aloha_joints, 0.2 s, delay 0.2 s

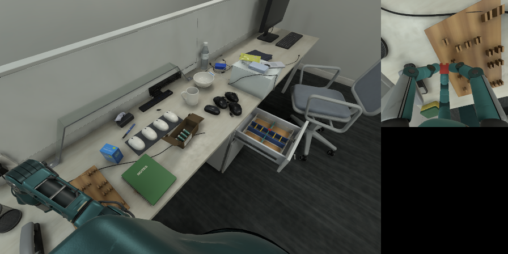R joints -105 44 69 14 -75 159, -97 555 829, 0 0 -100, 60 -80 0, 15, tips 0 -19 152, 15 9 152, -9 5 151. Torso joints 579. Base. Head 41 49. Camera 88 52 1471, 49 43 -76, 66 -75 0
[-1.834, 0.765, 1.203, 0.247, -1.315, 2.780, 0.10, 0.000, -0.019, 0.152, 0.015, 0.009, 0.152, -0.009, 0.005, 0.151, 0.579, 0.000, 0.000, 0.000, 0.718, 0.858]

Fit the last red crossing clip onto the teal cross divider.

[-1.821, 0.714, 1.498, 0.001, -1.596, 2.884, 0.00, 0.000, -0.013, 0.149, 0.008, 0.003, 0.148, -0.006, 0.003, 0.149, 0.579, 0.000, 0.000, 0.000, 0.717, 0.858]
